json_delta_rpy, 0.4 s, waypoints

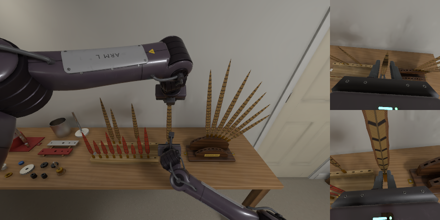R 638 -22 117, 86 0 -50, 0 -100 0, 11. L 639 -22 398, 71 0 -71, 0 -100 0, 28. Base. Head 0 31. Camera 146 -1 650, 85 0 -53, 0 -100 0

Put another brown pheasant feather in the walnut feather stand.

{"right": {"position": {"x": 15.5, "y": -24.9, "z": 12.3}, "rotation": {"roll": 0.1, "pitch": -0.1, "yaw": 0.0}, "grip": 0.06}, "left": {"position": {"x": -33.4, "y": 17.0, "z": 0.5}, "rotation": {"roll": 0.2, "pitch": 0.1, "yaw": 0.2}}, "base": {"forward": 0.1, "left": 0.2, "turn_left": 0.0}}
